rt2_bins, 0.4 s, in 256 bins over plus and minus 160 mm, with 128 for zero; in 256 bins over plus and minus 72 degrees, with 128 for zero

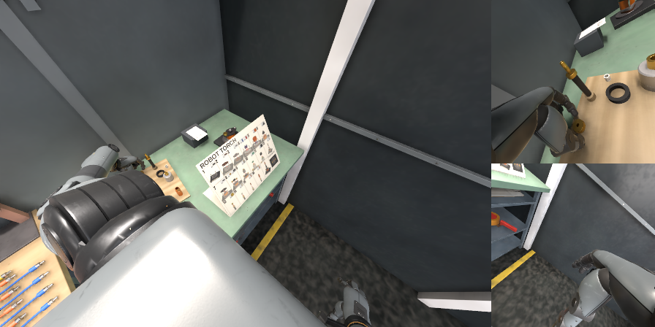R 294 -197 834, 1 1 -100, 100 0 1, 96, tips 17 -13 122, 29 106 123, 6 107 125, -18 107 121. L 132 810 836, 0 0 -100, -83 -56 0, 20, tips 17 -21 123, 26 -72 124, 6 -44 75, -13 -41 66. Base. Head 40 52. Camera 109 49 1545, 48 40 -78, 64 -77 0

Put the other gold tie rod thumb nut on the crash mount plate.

0 128 128 128 128 128 128 0 128 128 128 128 128 128 128 128 128 128 128 128 128 128 123 128 128 128 201 128 128 128 128 128 128 128 128 128 128 128 128 128 128 128 128 128
